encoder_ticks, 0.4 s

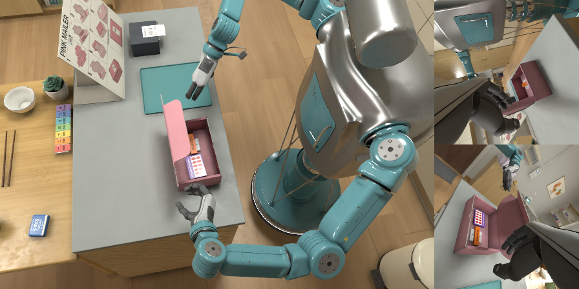R joints 104 55 -98 123 63 -48 20, 500 -150 997, 26 -8 -96, 58 81 9, 33, tips 15 23 125, 21 71 126, 4 71 126. L joints 61 39 -33 70 114 -85 -139, 586 207 998, 59 -61 -53, 71 70 0, 30, tips 16 -24 125, 21 -69 126, 4 -70 125. Torso joints 286. Base. Camera 581 501 1907, -11 -44 -89, -98 17 4
3233,2678,932,3443,2770,1497,2271,33,15,23,125,21,71,126,4,71,126,2738,2497,1676,2848,3344,1082,464,30,16,-24,125,21,-69,126,4,-70,125,286,0,0,2048

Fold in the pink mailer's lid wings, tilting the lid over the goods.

3281,2794,879,3432,2978,1663,1711,33,15,23,125,21,71,126,4,70,126,2736,2498,1675,2847,3341,1085,464,30,16,-25,125,21,-70,126,4,-70,125,287,0,0,2048
